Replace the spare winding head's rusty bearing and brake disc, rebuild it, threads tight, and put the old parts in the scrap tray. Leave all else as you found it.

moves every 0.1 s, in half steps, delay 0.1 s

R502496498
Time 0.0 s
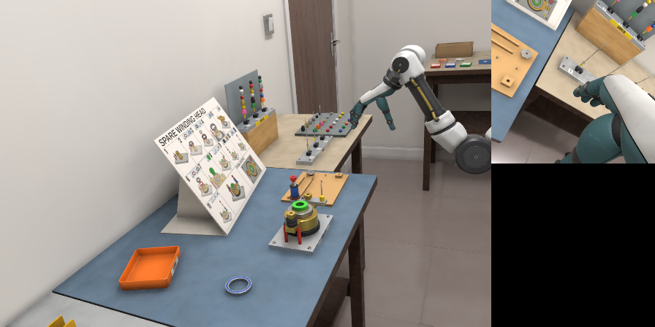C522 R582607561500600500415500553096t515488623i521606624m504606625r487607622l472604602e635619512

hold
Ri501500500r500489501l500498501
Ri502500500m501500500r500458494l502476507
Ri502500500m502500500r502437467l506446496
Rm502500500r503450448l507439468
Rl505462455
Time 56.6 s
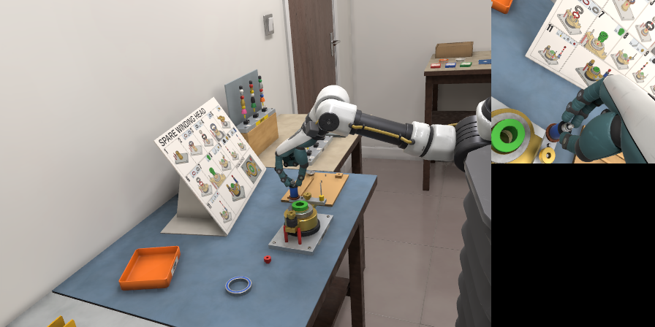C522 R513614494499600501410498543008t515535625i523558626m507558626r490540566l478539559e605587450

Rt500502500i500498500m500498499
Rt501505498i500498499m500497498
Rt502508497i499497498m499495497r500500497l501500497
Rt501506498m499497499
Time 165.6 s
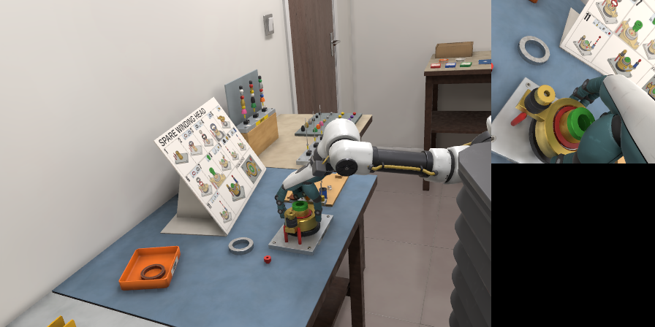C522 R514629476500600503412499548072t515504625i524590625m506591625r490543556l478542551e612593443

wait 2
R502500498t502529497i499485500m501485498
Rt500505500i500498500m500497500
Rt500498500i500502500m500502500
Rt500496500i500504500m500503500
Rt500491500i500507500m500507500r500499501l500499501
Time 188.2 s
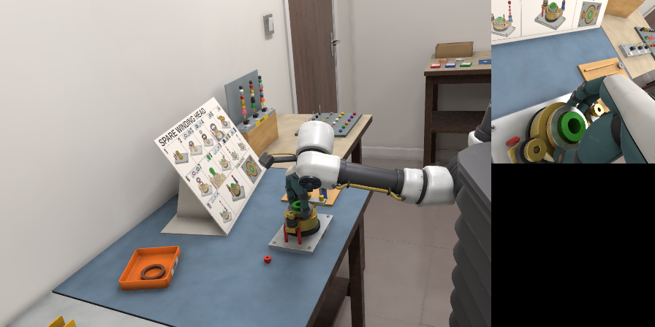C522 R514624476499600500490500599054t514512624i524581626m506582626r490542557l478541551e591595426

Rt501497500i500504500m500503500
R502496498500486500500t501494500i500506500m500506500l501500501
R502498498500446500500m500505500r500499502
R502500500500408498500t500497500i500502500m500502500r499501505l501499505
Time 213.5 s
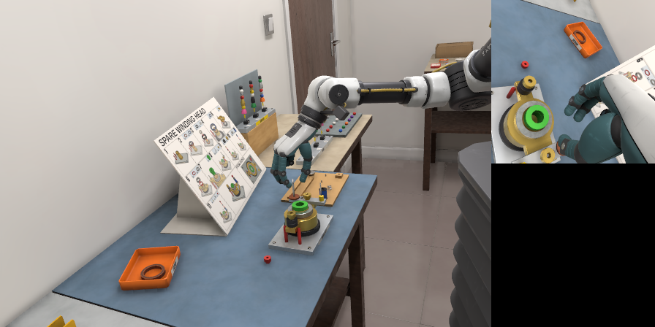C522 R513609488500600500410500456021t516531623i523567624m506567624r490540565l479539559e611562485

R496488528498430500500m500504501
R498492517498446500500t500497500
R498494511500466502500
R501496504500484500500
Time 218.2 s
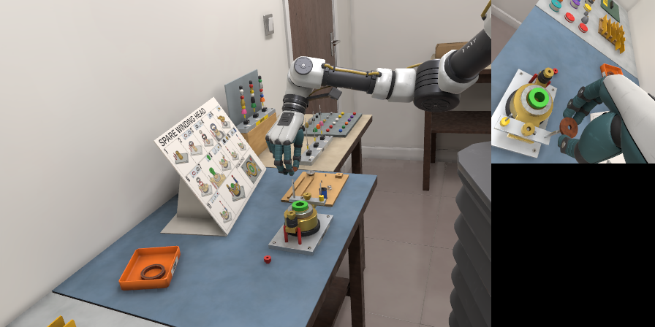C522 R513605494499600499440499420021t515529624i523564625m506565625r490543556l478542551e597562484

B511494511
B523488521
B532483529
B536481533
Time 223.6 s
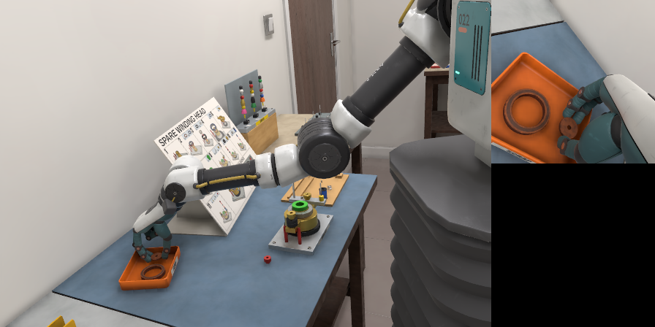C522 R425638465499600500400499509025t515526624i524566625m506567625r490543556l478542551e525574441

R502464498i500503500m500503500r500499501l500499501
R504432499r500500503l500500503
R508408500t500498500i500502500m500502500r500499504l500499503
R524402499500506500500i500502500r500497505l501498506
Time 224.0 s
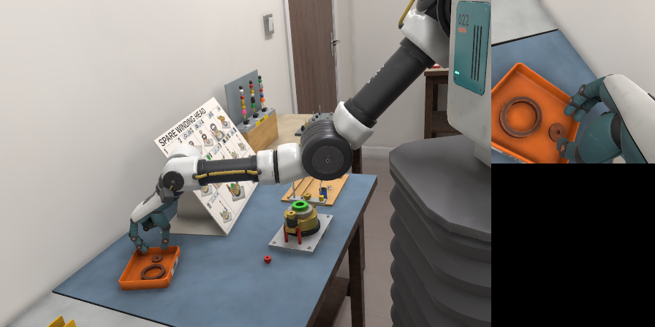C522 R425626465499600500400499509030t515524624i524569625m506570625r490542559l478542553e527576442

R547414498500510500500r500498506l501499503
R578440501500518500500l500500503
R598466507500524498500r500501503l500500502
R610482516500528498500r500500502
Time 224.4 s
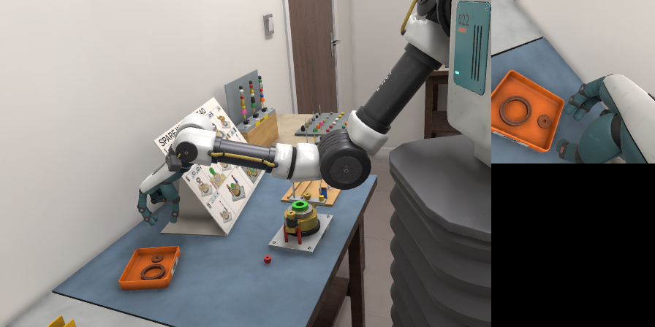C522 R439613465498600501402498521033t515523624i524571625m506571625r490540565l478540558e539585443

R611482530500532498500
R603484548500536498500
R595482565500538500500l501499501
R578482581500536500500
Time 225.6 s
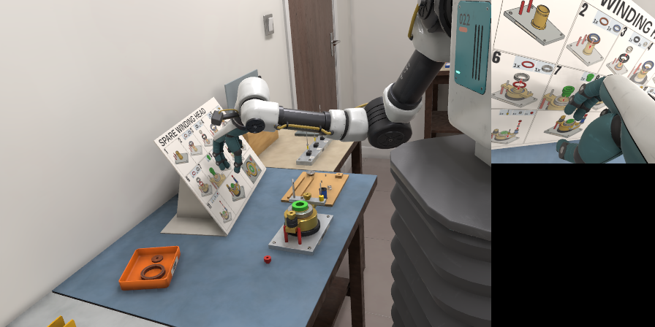C522 R474605512499600500434499575033t515523624i524571625m506571625r490540566l479539559e568578482

R501496506502502500500
hold
hold
hold
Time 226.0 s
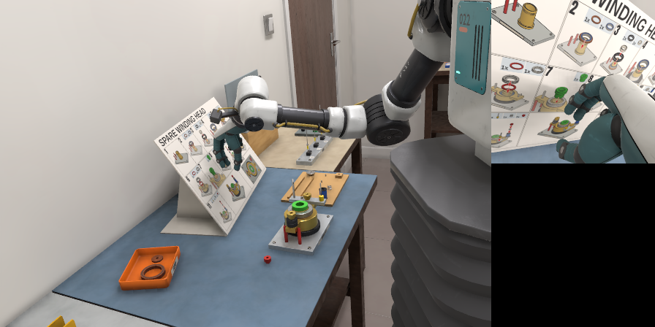C522 R474605513499600501435498576033t515523624i524571625m506571625r490540566l479539559e568578482

hold
R499496496
R497496497
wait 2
R502498498
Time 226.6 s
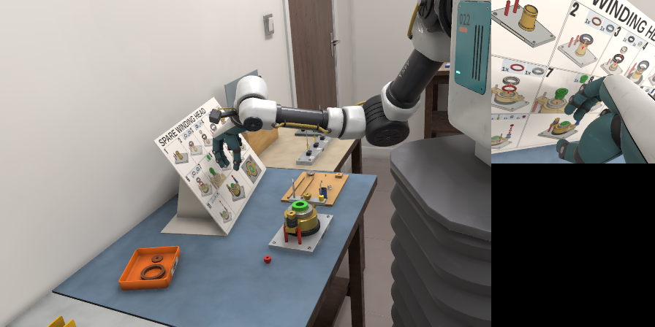C522 R473605513499600501435498576033t515523624i524571625m506571625r490540566l479539559e568578482

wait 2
B497499500
B488498500
B475496501
B462494501
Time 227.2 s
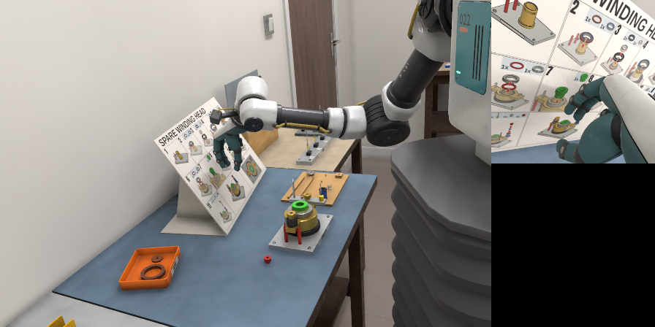C522 R475606513500600501435499576033t515523624i524571625m506571625r490540566l479539559e573578483

B453492501
B447492501
B443491501
B443491501
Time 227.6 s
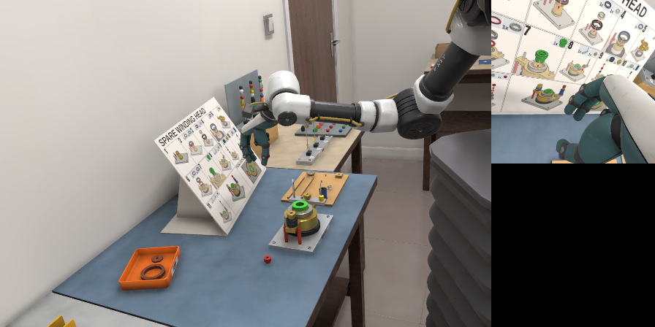C522 R499605516499600501434498575033t515523624i524571625m506571625r490540566l479539559e596578486

B447491501
B453492501
B463494500
B474496500
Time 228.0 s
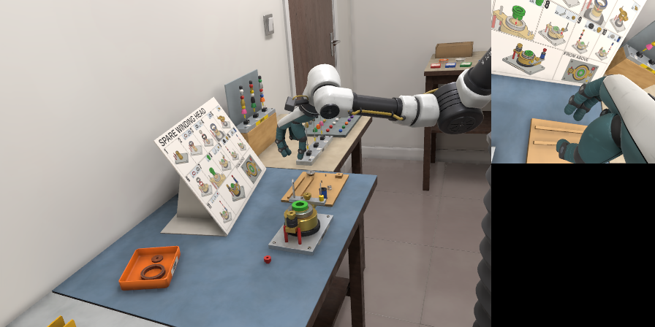C522 R521604518499600501434498575033t515523624i524571625m506571625r490540566l479539559e616578488

B487498500
hold
hold
hold
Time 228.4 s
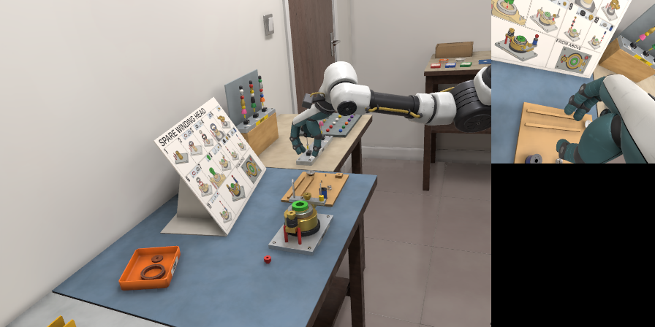C522 R525605519499600501434498575033t515523624i524571625m506571625r490540566l479539559e619578488

hold
hold
hold
hold
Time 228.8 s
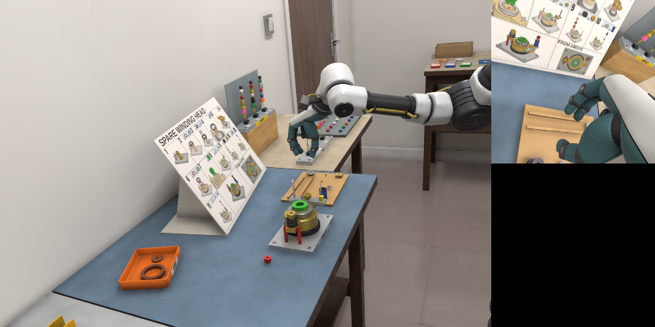C522 R525605519499600501434499575033t515523624i524571625m506571625r490540566l479539559e620578489

hold
hold
hold
R502504508
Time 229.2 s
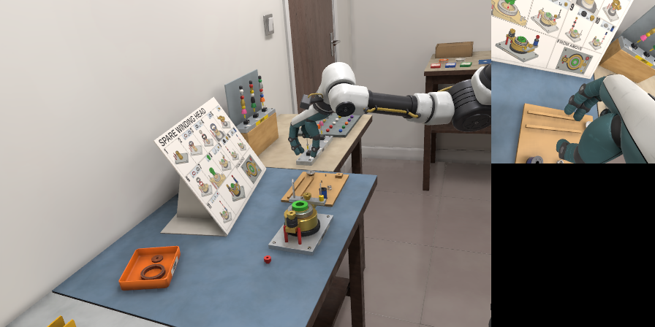C522 R525605519499600501434498575033t515523624i524571625m506571625r490540566l479539559e620578489

R505512521
R510526543
R512536561
R515548575
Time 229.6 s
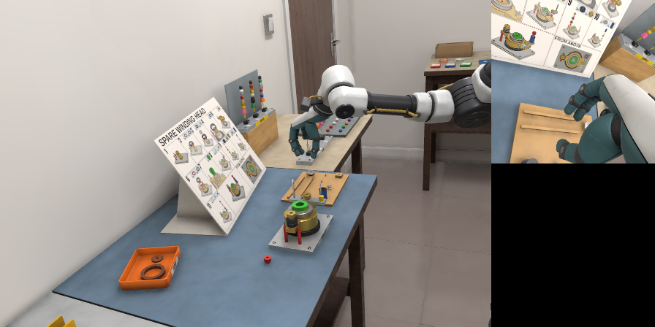C522 R526609525499600501434499575033t515523624i524571625m506571625r490540566l479539559e622575493

R514552581
R515552585
R515552583
R513548577
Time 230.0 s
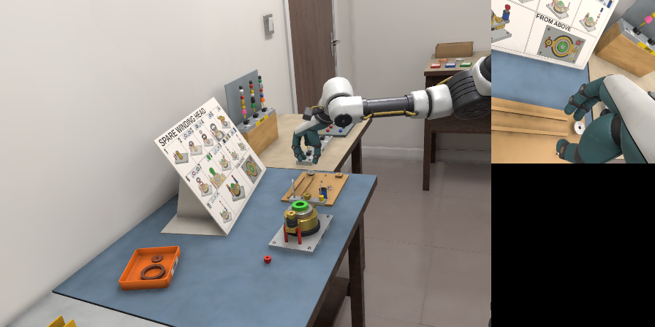C522 R530621543499600501434499575033t515523624i524571625m506571625r490540566l479539559e622572496

R512544569
R510532551
R507520531500500500500
hold
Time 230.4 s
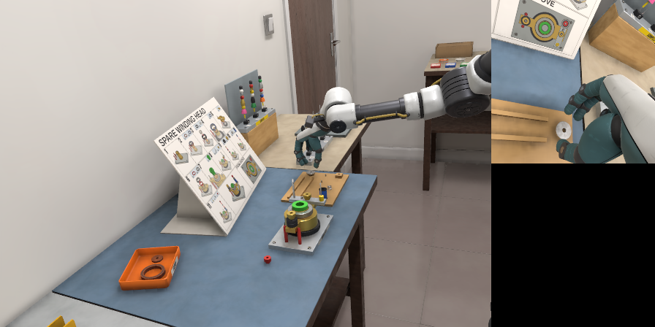C522 R532629556499600501434499575033t515523624i524571625m506571625r490540566l479539559e618571496

R502498502
hold
R502496498
hold
R502500498
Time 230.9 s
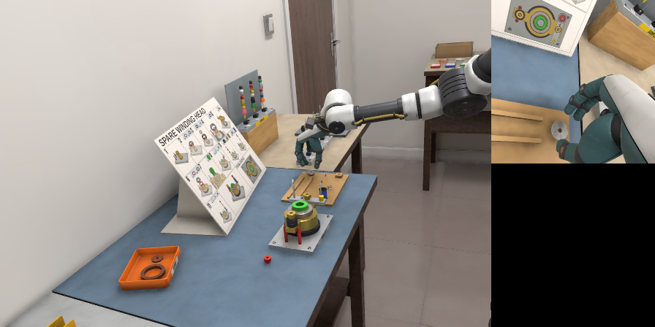C522 R532630557499600501434499575033t515523624i524571625m506571625r490540566l479539559e617571496

R502506498
R502514498
R502522498
R501524496
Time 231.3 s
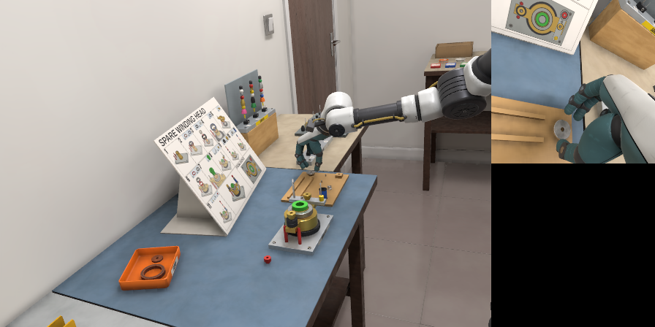C522 R532633557499600501434499575033t515523624i524571625m506571625r490540566l479539559e616572494

R501520496
R500510498t500510500i500490500m500495500
hold
R502496498t500504500i500495500m500495500
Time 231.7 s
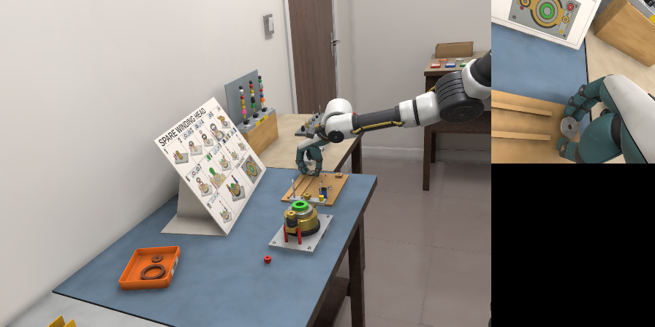C522 R532637557499600501434499575022t515529624i524564625m506567625r490540566l479539559e614573493

Rt500499500m500499500
Rt500503499i499498499m500498499r500500499
Rt501509498i499496499m500497499r500500497l500500498
Rt501510498i499495499m500496499
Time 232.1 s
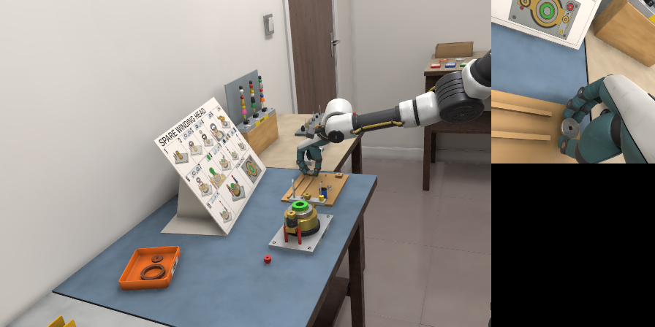C522 R532637557499600501434499575021t515529624i524563625m506566625r490540565l479539559e614573493

Rr500500497l501500497
Rt500509498i499495499m500495498r500500497
Rr500500497l501501497
Rr500500497
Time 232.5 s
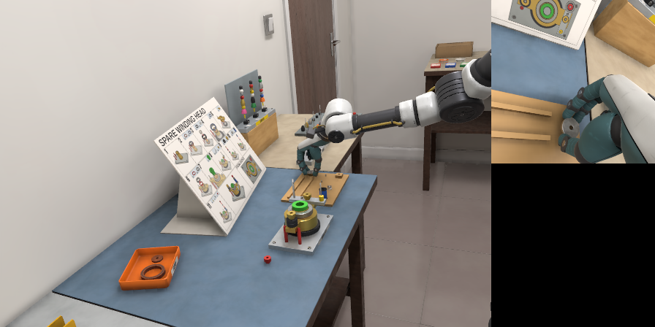C522 R532637557499600501434499575020t515530624i524563625m507566625r490540561l479539556e614573493

hold
R503496497r500501497l500500498
hold
hold
Rr499501498l500501498
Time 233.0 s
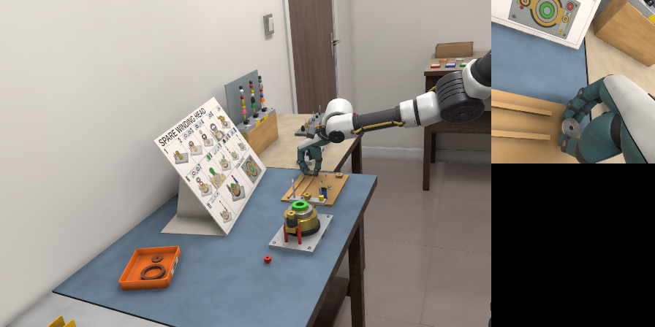C522 R532637557499600501434499575020t515530624i524563625m507566625r490541558l479540553e615573493

hold
R500494498
R500490498r500502499l500501499
R502486498
R502478498
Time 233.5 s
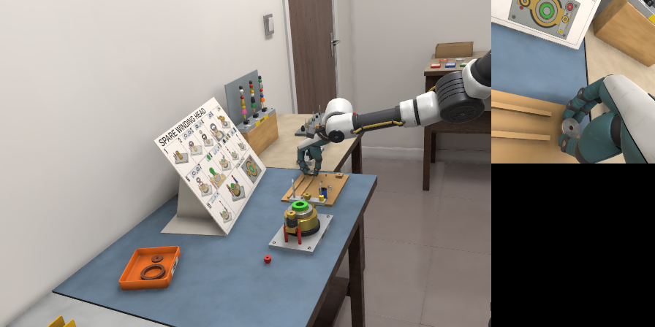C522 R532636557499600501434499575020t515530624i524563625m507566625r490542556l478541551e615573493

R501468496502498500500
R499454486500490500500
R493446471500480500500
R487448450500460500500
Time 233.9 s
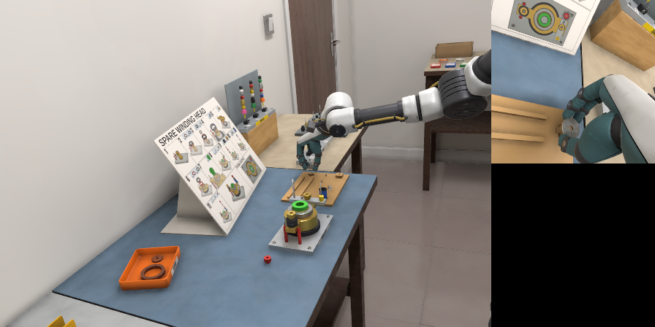C522 R532629555499600501431499572020t515530624i524563625m507566625r490543556l478542551e620571497

R479458427500442500500
R476462411500430500500
R473464406498426500500
R470464404498424500500
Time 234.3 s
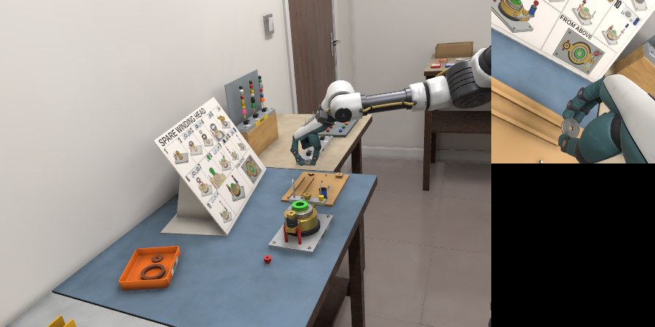C522 R527621540499600501408499538020t515530624i524563625m507566625r490543556l478542551e625567502

R470462402498422500500
R470462402500422500500
R470462402500422500500
R470462402498422500500
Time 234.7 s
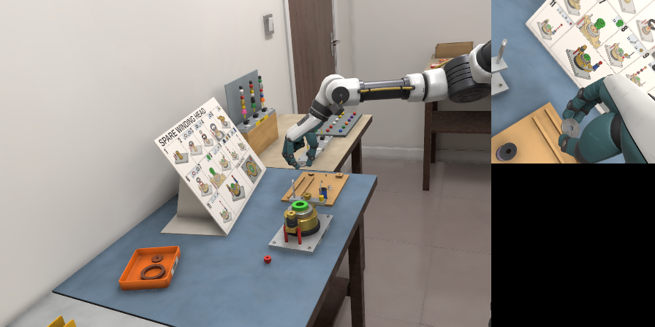C522 R521615521499600501401499485020t515530624i524563625m507566625r490543556l478542551e620566501

R470462404498422500500
R471464406498424500500
R473466410498430500500
R480478431500446498500
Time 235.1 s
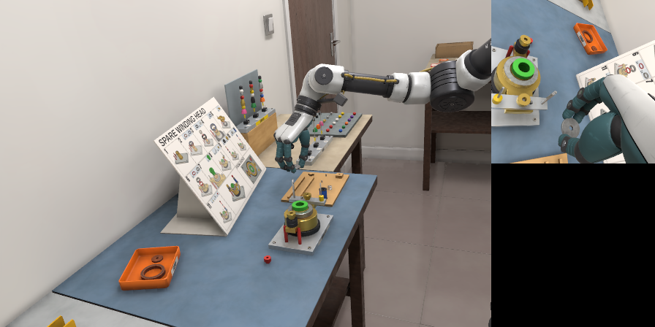C522 R515608502499600500423499436020t515530624i524563625m507566625r490543556l478542551e605568494

R487490450500462500500
R494508475500480500500
R500518490500492500500
R502514498
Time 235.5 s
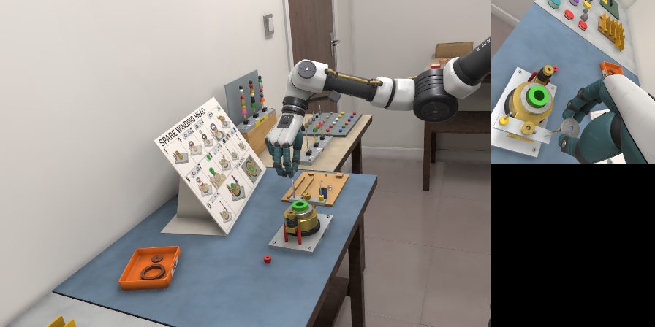C522 R512608494499600500441499419020t515530624i524563625m507566625r490543556l478542551e598570488

hold
R502496498500500500500
hold
hold
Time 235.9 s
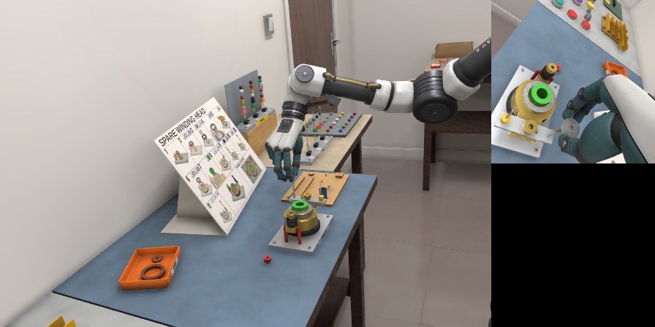C522 R512609494499600499441499419020t515530624i524563625m507566625r490543556l478542551e598570488

R503498497
R505500497
R508500498
R508500498
R505502497
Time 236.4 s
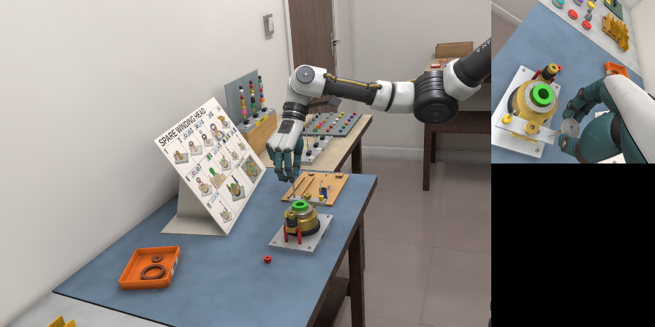C522 R513610494499600499441499419020t515530624i524563625m507566625r490543556l478542551e599570488

R503504497
R503506497
R502506498
R502504498
